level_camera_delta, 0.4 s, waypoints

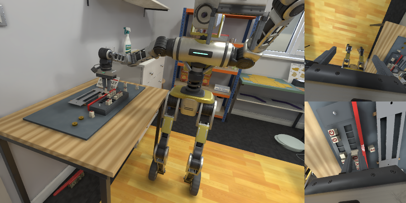R -246 381 918, 0 100 1, -94 0 33, 17. L 230 27 494, 0 100 0, -95 0 31, 110. Base. Camera 491, 4 43 90, 100 -9 0

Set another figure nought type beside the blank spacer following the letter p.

R502505491499498501496 L500500500 B500500500
